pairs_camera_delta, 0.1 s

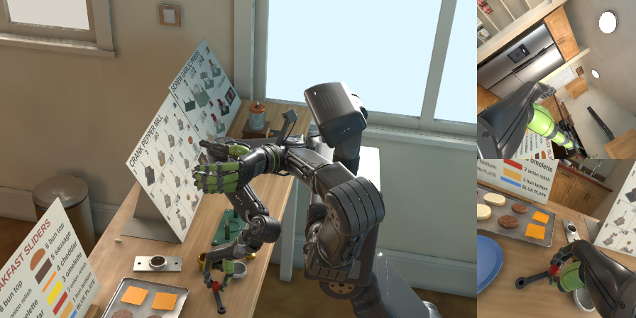R -58 333 1756, -13 93 35, -89 -26 37, 17, tips 15 30 125, 24 63 126, 7 61 126, -10 40 66, -22 39 60. L -74 -4 1352, -98 -17 -7, 2 -48 88, 96, tips 15 12 123, 21 -106 124, 4 -106 125, -13 -107 122, -28 -104 102. Base. Camera 1291, 1 -83 -56

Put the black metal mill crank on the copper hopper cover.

R: position x=+0 y=+0 z=+0 grip=-17 thumb thumb_x=+1 thumb_y=+13 thumb_z=-4 index index_x=-1 index_y=-8 index_z=-2 middle middle_x=-1 middle_y=-5 middle_z=-3 ring ring_x=+0 ring_y=+0 ring_z=-3 little little_x=+1 little_y=+0 little_z=-3 | L: position x=+0 y=+0 z=+0 rotation rx=+0.0 ry=+0.0 rz=+0.1 | base forward=+0 left=+0 turn_left=+0.0
